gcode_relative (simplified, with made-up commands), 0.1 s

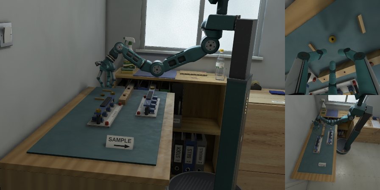R 634 252 936, 2 2 -100, -63 -77 -3, 36, tips 0 -27 152, 22 13 152, -23 13 152. Base. Camera -368 1832 1409, 41 -87 -27, -90 -44 5

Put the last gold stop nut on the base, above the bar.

G91 G1 X10.4 Y-0.6 Z-9.9 A-0.3 B0.2 C-0.5 S36.3
